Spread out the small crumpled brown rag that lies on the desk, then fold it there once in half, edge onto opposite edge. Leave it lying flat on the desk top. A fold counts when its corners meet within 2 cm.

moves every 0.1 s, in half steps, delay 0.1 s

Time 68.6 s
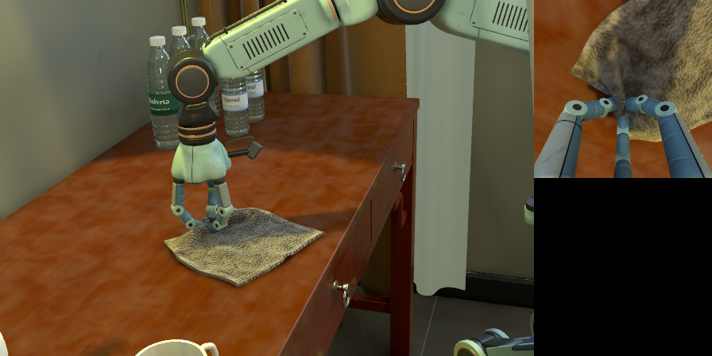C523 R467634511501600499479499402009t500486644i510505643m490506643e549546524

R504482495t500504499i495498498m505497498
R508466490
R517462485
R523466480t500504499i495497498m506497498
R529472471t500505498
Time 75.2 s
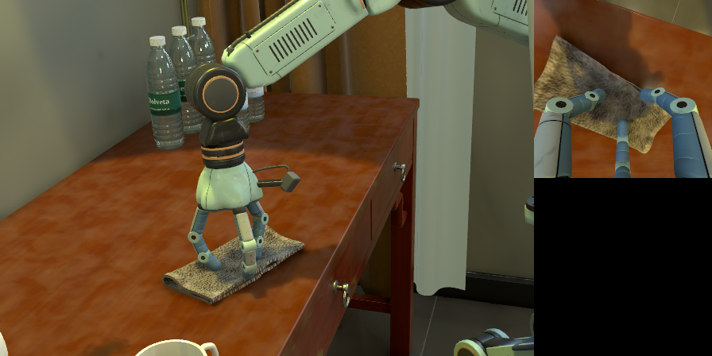C523 R480632475505599488439494421056t500463647i531518647m470517646e553539511

R467506459
R480504474m498503501
Rt500501500
R500486496m497503501
R501462497m497503501
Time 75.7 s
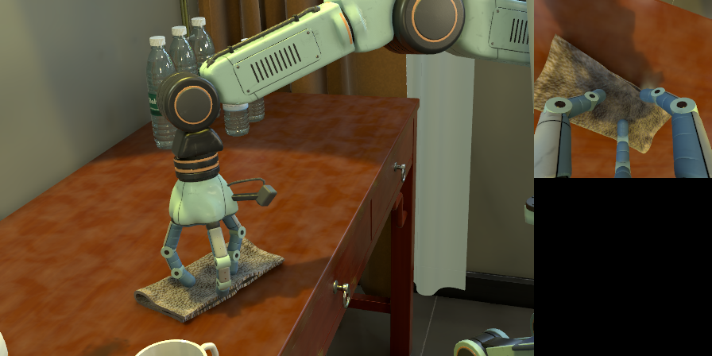C523 R473632467505599488439493421055t500464646i531518647m470517646e549552504

R500464500
Rm501499500
R500498500t500499500
Rm502498499
Rt500496500i503502500m498501499
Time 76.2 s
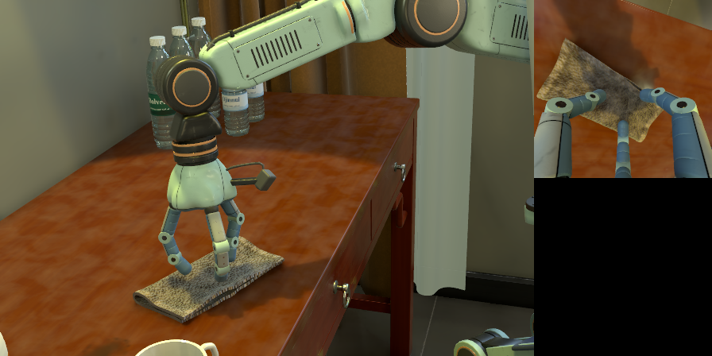C523 R473626467505599487439493421057t500465646i531518647m468519647e550550504

R504486511t500484501i514508500m487507500
R511472526503500501500t500473500i523514500m477513500
R523462540505500501500t500466500i530518500m470517500
R534462550506500503500t500472500i524514500m476514500
R541462557506500503500t500482500i518510499m482511499
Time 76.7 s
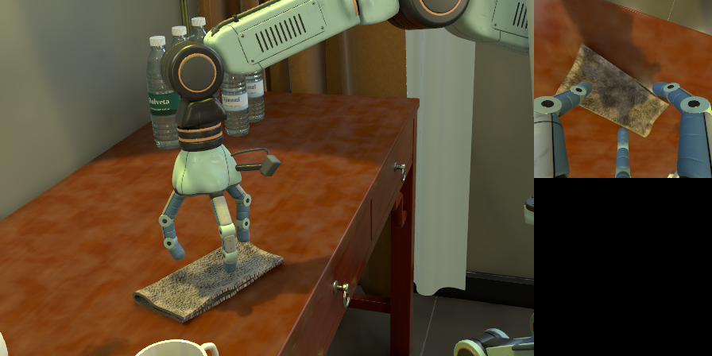C523 R475621472504599489439494421108t500437647i553531648m447530648e552542507

R542466559508500502500
R543470558507502500500t500496499
R548472558507502500500m499500500
R550470557508500502500t500499500
R549470552508500502500
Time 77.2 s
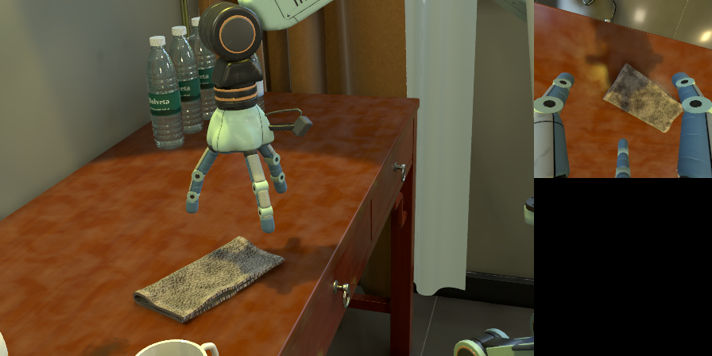C523 R487612488502600495439497421142t500418647i571541647m429541647e563521518

R542474545505500501500t500501500
R534478534504500500500
R517488518
R506496506
hold
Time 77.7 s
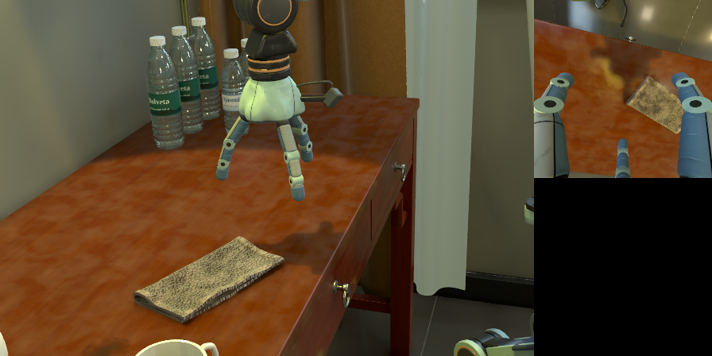C523 R497606498500600500439500421142t500418646i571541647m429541647e573510524

hold
hold
hold
hold
hold
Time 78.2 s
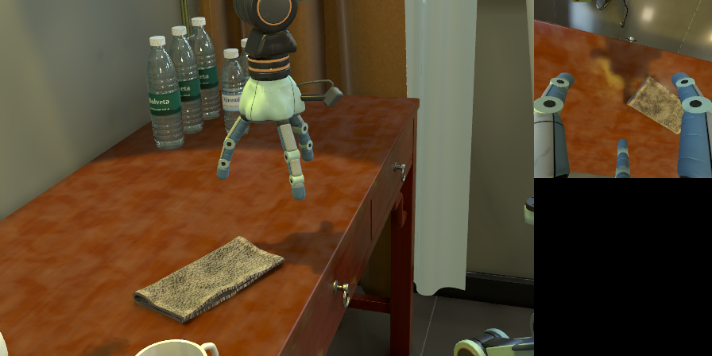C523 R497606498500600500439500421142t500418646i571541647m429541647e573510524

hold
hold
hold
hold
hold
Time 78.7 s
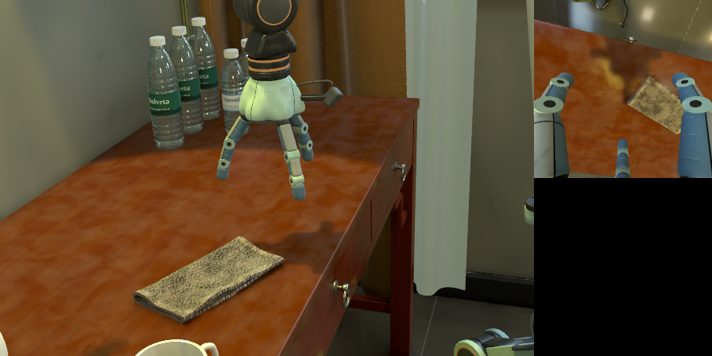C523 R497606498500600500439500421142t500418646i571541647m429541647e573510524

done
